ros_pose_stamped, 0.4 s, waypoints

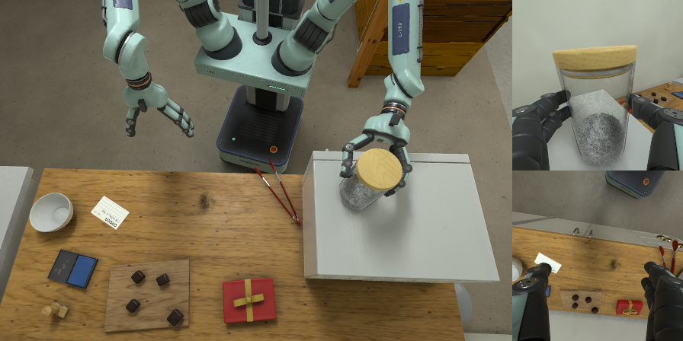R 637 -133 1177, 23 8 -97, -34 94 0, 152, tips 0 -92 177, 15 91 178, -15 91 178. L 660 483 1272, 98 -12 -17, -13 -99 0, 92, tips 0 59 177, 15 -55 178, -15 -55 178. Camera 978 298 1975, -35 -12 -93, -29 96 -2
right_pose: {position: {x: 0.6367, y: -0.1335, z: 1.1767}, orientation: {x: -0.170, y: 0.978, z: 0.019, w: 0.120}}
right_gripper: {position: 0.1523}
right_thumb: {thumb_x: 0.0000, thumb_y: -0.0920, thumb_z: 0.1769}
right_index: {index_x: 0.0152, index_y: 0.0908, index_z: 0.1781}
right_middle: {middle_x: -0.0152, middle_y: 0.0909, middle_z: 0.1782}
left_pose: {position: {x: 0.6599, y: 0.4826, z: 1.2724}, orientation: {x: 0.765, y: -0.048, z: 0.642, w: 0.041}}
left_gripper: {position: 0.0919}
left_thumb: {thumb_x: 0.0000, thumb_y: 0.0594, thumb_z: 0.1766}
left_index: {index_x: 0.0152, index_y: -0.0549, index_z: 0.1781}
left_middle: {middle_x: -0.0152, middle_y: -0.0552, middle_z: 0.1781}

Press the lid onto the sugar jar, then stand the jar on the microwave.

right_pose: {position: {x: 0.6365, y: -0.1338, z: 1.1769}, orientation: {x: -0.170, y: 0.978, z: 0.019, w: 0.120}}
right_thumb: {thumb_x: 0.0000, thumb_y: -0.0919, thumb_z: 0.1770}
right_index: {index_x: 0.0152, index_y: 0.0908, index_z: 0.1782}
right_middle: {middle_x: -0.0152, middle_y: 0.0904, middle_z: 0.1783}
left_pose: {position: {x: 0.6582, y: 0.4816, z: 1.2707}, orientation: {x: 0.764, y: -0.048, z: 0.642, w: 0.040}}
left_gripper: {position: 0.0772}
left_thumb: {thumb_x: 0.0000, thumb_y: 0.0241, thumb_z: 0.1718}
left_index: {index_x: 0.0152, index_y: -0.0258, index_z: 0.1741}
left_middle: {middle_x: -0.0152, middle_y: -0.0252, middle_z: 0.1741}
